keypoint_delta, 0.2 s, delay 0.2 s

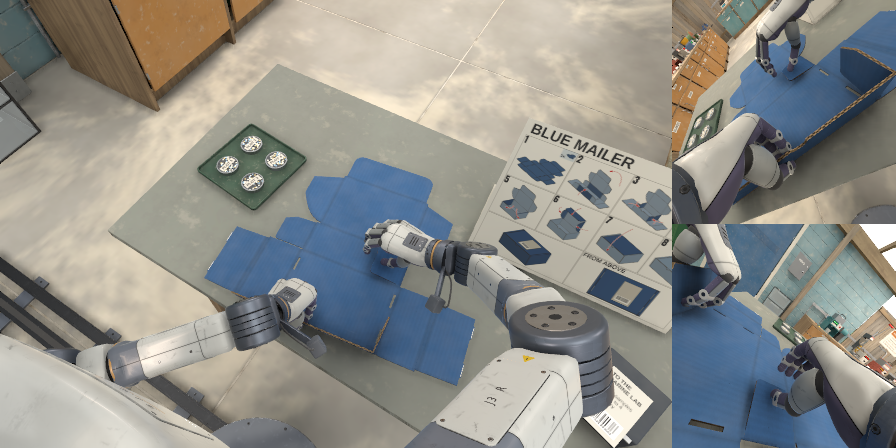R 83 839 427, -39 89 24, -75 -45 47, 28, tips 15 26 124, 21 69 125, 4 69 125, -12 70 122, -28 72 109. L -74 849 292, -2 100 -5, -46 -6 -89, 0, tips 16 -33 123, 22 -45 122, 4 -45 122, -12 -43 120, -27 -49 110. Base. Camera 1656, -1 86 52, 100 1 0

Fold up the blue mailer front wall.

R500504502503502498497498503t500499501i500500500m500500500l500500500 L500514499497500498497500498t502470487i497510495m501504498r500500500l500500500 B500500500
